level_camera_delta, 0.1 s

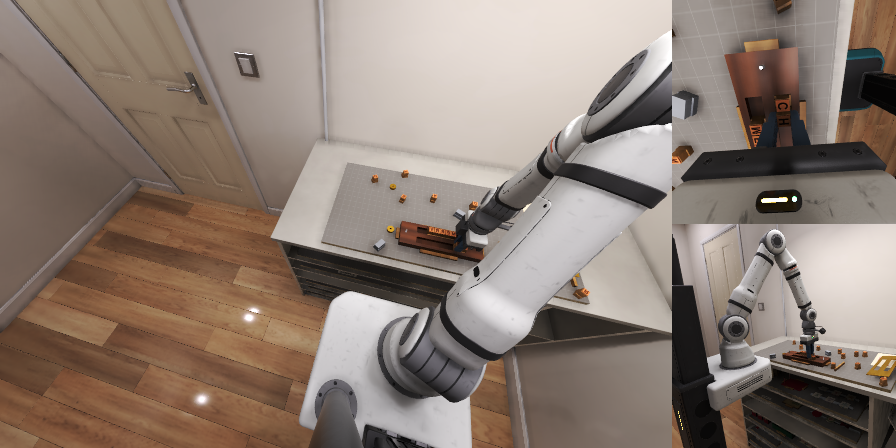R 407 665 339, 0 100 0, -25 0 -97, 18. Base. Camera 1574, 0 84 54, 100 0 0

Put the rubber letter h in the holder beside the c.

R500506499500500500482
